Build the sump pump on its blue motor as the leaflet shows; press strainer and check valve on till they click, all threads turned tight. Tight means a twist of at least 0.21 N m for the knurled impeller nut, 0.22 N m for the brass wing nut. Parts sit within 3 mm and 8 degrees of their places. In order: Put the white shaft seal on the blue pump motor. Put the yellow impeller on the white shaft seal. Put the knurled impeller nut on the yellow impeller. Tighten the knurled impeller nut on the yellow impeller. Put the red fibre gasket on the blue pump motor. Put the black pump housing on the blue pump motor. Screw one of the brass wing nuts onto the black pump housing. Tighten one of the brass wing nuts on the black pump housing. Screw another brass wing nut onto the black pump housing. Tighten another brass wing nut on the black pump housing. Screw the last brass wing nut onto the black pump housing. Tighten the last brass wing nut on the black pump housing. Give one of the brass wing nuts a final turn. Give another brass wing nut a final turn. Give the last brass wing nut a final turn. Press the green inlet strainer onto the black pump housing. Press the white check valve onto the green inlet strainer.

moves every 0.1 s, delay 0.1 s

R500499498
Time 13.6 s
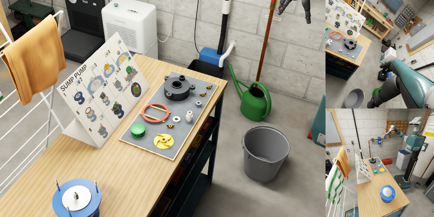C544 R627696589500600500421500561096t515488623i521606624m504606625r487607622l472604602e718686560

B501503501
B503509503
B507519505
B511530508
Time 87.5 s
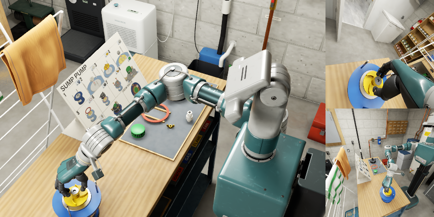C544 R427756430500600501406501466032t515523624i523570626m506570625r490540563l478540556e508699495

R500499499499459500500r500500502
R500499499499459500500
R500499499499457500500r500500501l500500501
R500500498499455500500e486523476
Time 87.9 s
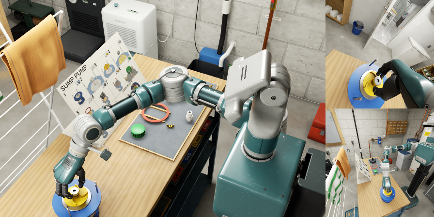C544 R427756431500600500438501421032t515523624i523570626m506570625r490540566l478540558e509701495

R501501498499452500500t500505500i501494500m500495500l501499501
R502502498500446500500
R501500498500449501500t500505500i500494499m500495500
R501500497500462501500t500502500i499497499m500499500
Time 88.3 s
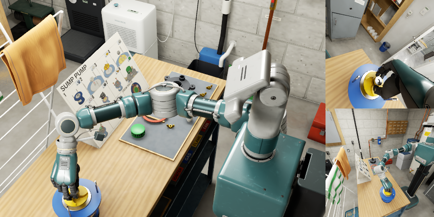C544 R427757431500600500502500400024t515527624i524566626m506567625r490540566l479539559e501707483

R502500499500487500500t500506499i499496499m500498499r500500499
R501500500501514500500t500513496i499494499m500496498r500500497l500500498
R501500501501536500500t500518494i499492497m500493497e521505537
R501500500501549500500t501514496i499493498m500495498r500500497l501500497
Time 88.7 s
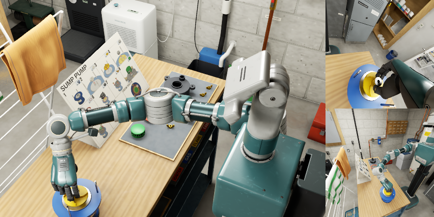C544 R427757430500600500502500400020t515529624i524563625m506565624r490540564l479539558e499707480

R501500500501553501500t502514496i499491497m500493498r500500497
R500500499501550501500t503515496i499490497r500500497l501501497
R500500500500545501500t504515496i498490497m499492497r500500497e516487524
R500500500500543501500r500500497l500500498
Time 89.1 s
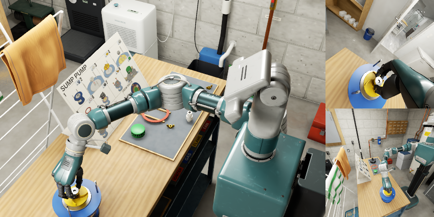C544 R427757430500600500445500417020t514529624i524563625m506565625r490540561l479540555e507707492

R500500500501542501500l500500498e506491509
R500500500501542500500m500493498r500501498l500500498
R500500499501544500500
R501500499501548500500
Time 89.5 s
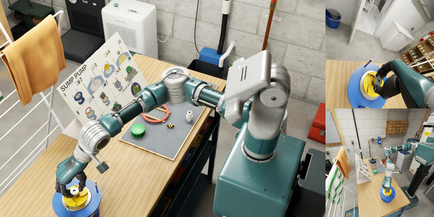C544 R427757430500600500406500467020t516529624i524563625m506564625r491541558l479540552e509703495

R501500498500553501500i498489497r499501499l500501499
R501500498500557501500
R501500498500561500500e473507460
R501500497501563500500r500501499l500501499
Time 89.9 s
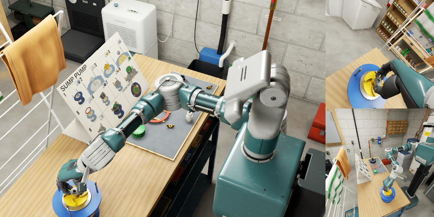C544 R427757430499600499405499531020t516529624i524564625m506564625r490541557l479541552e505705489

R501499497501562500500t501513497i499490497m500494498
R502499497501553500500t501506499i499496499m500498499e477499453
R502500497500541499500t501500500i500501500m500501500r500499501l500499501e482489463
R502499497500524499500t501499500i499501500
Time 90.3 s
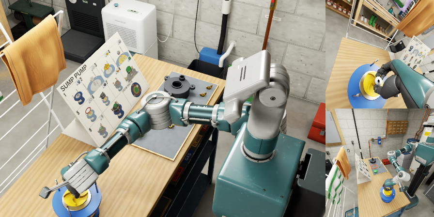C544 R426757430499600500460499592021t516529624i524565626m506566625r490542556l478541551e493705468

R502499498500510499500t501498500i500502500m500501500
Rt500497500m500501500
Rt500496500i500503500m500503500
Ri499503499m500503499
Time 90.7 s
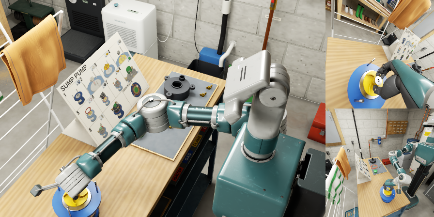C544 R427757430500600500468500595027t516526624i524568626m506568625r490541557l478541552e492705465

Rm500502499
Rm500500499
R500500499500496500500m500499500
R500499500500485500500m500500501r500500503l501500502e504493514
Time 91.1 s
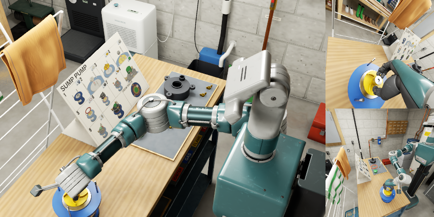C544 R427757429500600500467500594031t516524624i523570625m506570624r490541557l478541552e492705465

R501499501500469500500t499499500r500499504
R501498502500453500500r500499504
R501498501499442500500r500500504l500500502e524490550
R501499501499437500500r500501503
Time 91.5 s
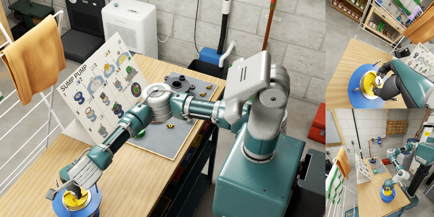C544 R427757430500600501428500569032t515523624i523570625m506570625r490540561l479540554e496702474

R501499501499437500500r500500503e528492544
R501500500500442500500m501501500l500500502
R500499500499447500500r500500502e518489524
R500499499499452500500
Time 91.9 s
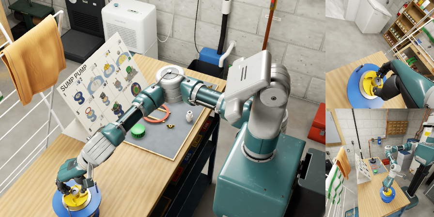C544 R427757430500600501400500494032t515523624i523570625m506570625r490540565l478540556e506699492

R499498500499457501500r500500501l500500502
R500499499499460500500
R500499499499461500500
R500500498499460500500l500499501
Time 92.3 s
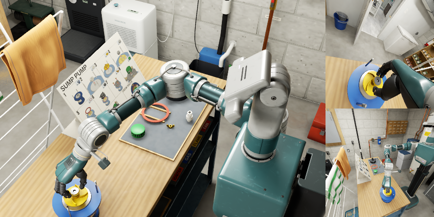C544 R427756431500600501420500439032t515523624i523570625m507571625r490540566l478540558e509697496

R500500498499460500500l501499501e490524484
R501500498500457500500t500504500i501497500m500495500e486527476
R502501498500451500500t500505500
R502501498500448500500i500496500m500495500
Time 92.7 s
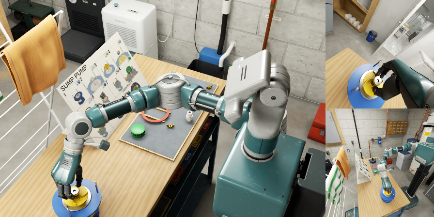C544 R427756431500600500465500406028t515525624i524569625m507568625r490540566l479539559e506705491

R501500498500451500500t500504500i500496500m500499500
R502500498500461500500t500503500i500496500
R502500499500486500500t500502499i500501500m500498499
R501500499501511500500t500509497i499498499m499495498r500500498l500500499
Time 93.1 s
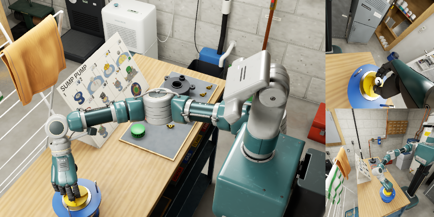C544 R427757430500600499524499403024t516526625i524565625m507566625r490540566l479539559e496706473

R500501501502535501500t500517495i499495498m499492497r500500497l500500497e522505537
R501500500501549501500t500514497i499496499
R501500500500553501500t500511497m500494498r500500497l501500497
R500500499500549500500t501511497i499495499m500493498r500500497e523493532
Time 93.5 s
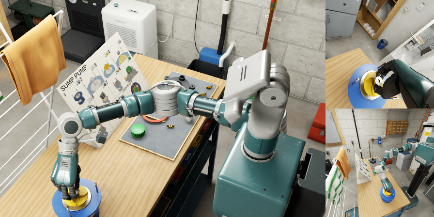C544 R427757430500600500467500406021t515529624i523565625m506566625r490540563l479539556e505708489

R499500499501546500500t501513496m500491497r500500497l501501498
R500500499501544501500t502514496i499493498r500500497l500500498
R500500500500542501500t501515496l500500498e506492509
R500500500500542501500r500501497l500500498
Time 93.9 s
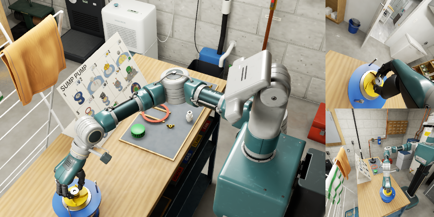C544 R427757430500600500420500441021t516529624i524565625m506565625r491540559l479540554e510703496

R500500499500544500500l500501498
R500500499501548500500
R500500499500551500500t500514496r499501499l500501499
R500500498500557501500
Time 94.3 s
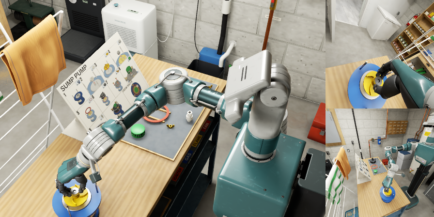C544 R427757430500600500400500491020t516529624i524565625m506565625r491541557l479541552e508703494

R500500498501561501500
R500500498501564500500r500501499l500501499e470507451
R501499498501561500500t500510497i499496499m500495498
R501499498501552500500t500502500i500499500m500499500r500500501l500499500e478498455
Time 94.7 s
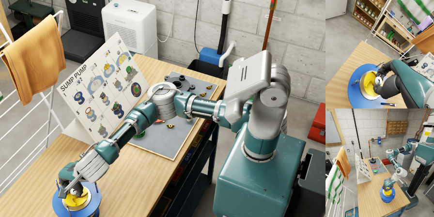C544 R427757430499600499426500568021t516529624i524565625m506565625r490542556l478542551e499706480

R502499498501535500500t500499500i500501500m500501500r500499501l500499501e485494468
R502499499500507500500i500502500m500501500
R502499499500481500500t501498500i500502500m500501500
R502499501500457499500t500497500i500502500m500501499
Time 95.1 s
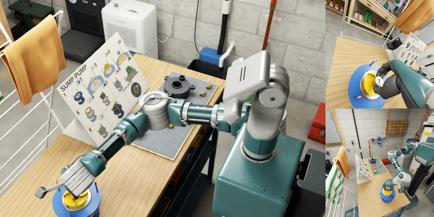C544 R426757430499600500453500588024t516528624i524567625m506568626r490541557l478541552e494705468

R501498501500444499500t500497500i500502500m500502499
R500499502500437500500i500501500
R500499501499437500500t500498500m500502500r500500502l501500501
R501499500499441500500i500501500r500498503l501498503e525494535
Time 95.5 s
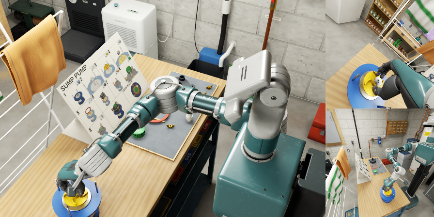C544 R427757430500600501402500522030t516525624i524569625m506570625r490541558l478541552e504703489

R500498499499446500500t499499500r500499505l501498505
R500499499499451500500t499499500
R500500500499455500500l500500503
R500499500499457500500r500500502l500500503
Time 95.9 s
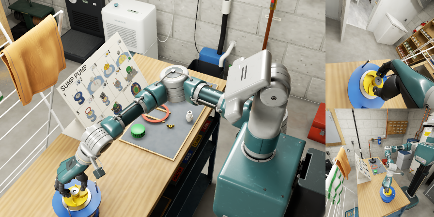C544 R427757430501600501408501461032t515524624i524570625m506571625r490540562l479539557e509701495

R500499499499458500500r500500502l500500502
R500499498499457500500r500500502l500500502
R500500498499457500500i500501500r500500502
R501500498499454500500t500504500i500496500m500496500
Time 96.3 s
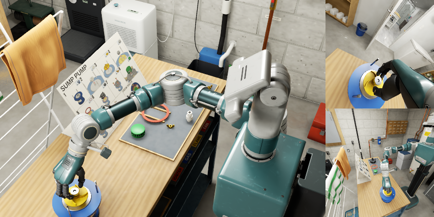C544 R427756431500600501450501413032t515523624i524570625m506571625r490540565l478539559e507705492

R501500498499449500500
R501500498499448500500t500504500m500496500
R501500497500454500500t500504500i500501500m500501500
R502500498500471501500
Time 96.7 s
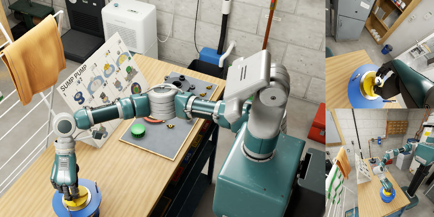C544 R426757431500600500515500401025t515527624i524567625m506567625r490540566l478539560e497707476

R502500499500497501500t500504499i499498500m500498500
R501501501501523500500t500511497i499494499m500494499r500501498l501500498e513504524
R501501501502543500500t501517495i499491498m500491497r500500497
R501500500501552500500r500500497l501501497
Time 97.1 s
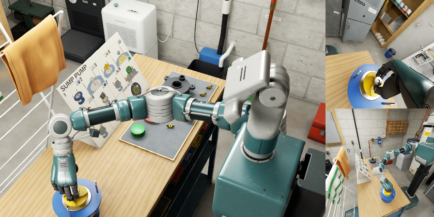C544 R427757431500600501495501400021t515529624i524565625m506565625r490540564l479539558e500707482

R501500499500552501500t502515496i499492498m499492498r500500497e527497539
R500500499500548501500r500500497l501500497
R500500499501545501500r500500497l500500498
R500500499501544501500m500493497r500500497l500500498e509493512
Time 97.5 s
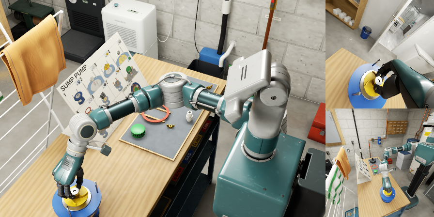C544 R427757430500600500440500420020t515530624i524565625m506565625r490540561l479540555e508706493

R500500499500543500500r500501497l500500498
R500500499500544500500
R500500499500546500500r500501498l500501498
R500500499501549501500
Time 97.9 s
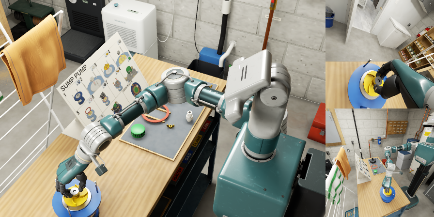C544 R427757430500600500405500467020t515530624i524565625m506565625r490541558l479540553e510703496

R500500498501553501500
R500500498501559500500r499501499l500501499e475506465
R500500498500563500500
R500500498500565500500e471506449
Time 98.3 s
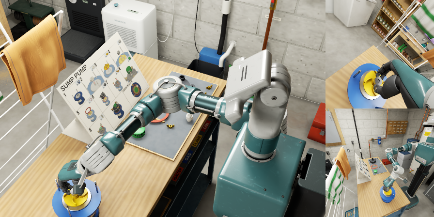C544 R427757430500600500414500550020t515529624i524565625m506565625r490542556l478541551e501706483

R501499497501557500500t501507498i499497499m500497499
R501499497501545500500t501500500i500501500m500501500r501499500l500499500e481495460
R502499498501528500500t500499500i500501500
R502499499500513500500t500498500i500501500m500501500
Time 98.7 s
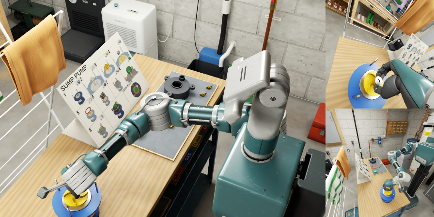C544 R426757430499600500461499592023t515528624i524566625m506567625r491541556l478541551e493706467

R502500499t501498500i500502500m500501500
Rt501497500i500503500m500502500
hold
Rt500498500
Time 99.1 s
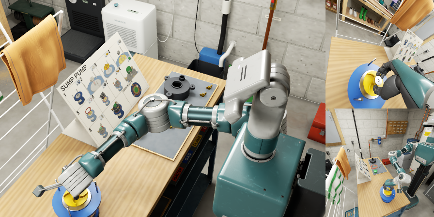C544 R427757430499600500463500593029t516525624i524570625m506569625r491541556l478541551e493706466

Rt500498500m500501500r499500503l501499502
R500500499500497500500m500501500r500499504l501499505
R500499500500487500500m500501500r500499507
R500498500500473500500t499499500e508492524
R501498501500456500500l500500502
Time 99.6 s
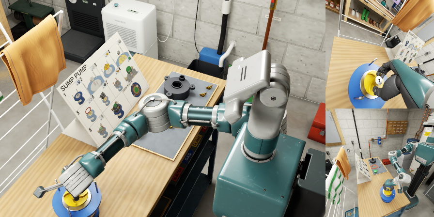C544 R426757429500600500457500590031t516524624i524570625m506570625r491540561l479540555e494706468

R501498501500444500500r500500502l500500502
R501499502500438500500e527490549
R501499501500437500500r499500502l500500502
R501499500499442500500e525491535
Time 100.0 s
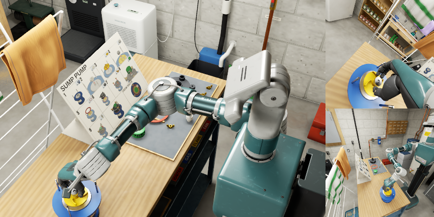C544 R427757430500600501409500542032t515523624i524570625m506570625r491540565l479540558e501702484

R500499500499447500500e519490525
R499499500499452500500
R500500499499456500500
R500499499499459500500
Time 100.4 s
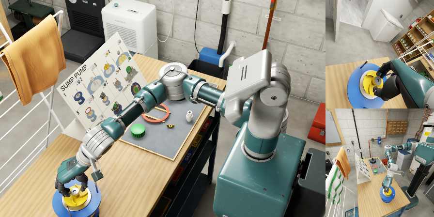C544 R427757430500600501408501462032t515523624i524570625m506570625r490540566l478539559e509698496

R500499499499460500500
R500500499499459500500
R501500498499458500500e490523483
R501500498500455500500t500504500i500496500m500496500e484526473
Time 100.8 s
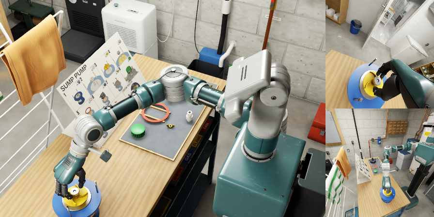C544 R427757431500600500436500423032t515523624i524570625m506570625r490540566l478539559e509702494

R501500498500449500500i500495500m500495500
R501501498500446500500t500504500i500495500m500495500
R501500498499452500500t500503500i499500500m501500500
R502500498500467500500t500503500i500501500m500502500
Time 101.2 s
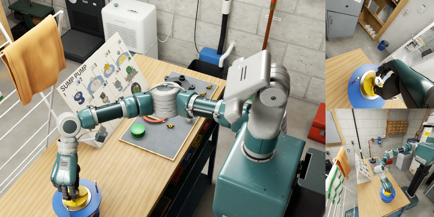C544 R427757431500600500497500400024t515527624i524566625m506566625r490540566l478539559e500708481

R502500499500493500500i500498499m500498499
R501500500501518500500t500509498i499494499m500494498r500501498l501500498e511502519
R501501501502540501500t501516495i499491498m500491497r500500497
R501501501502551501500t501514496i499494499l501500497
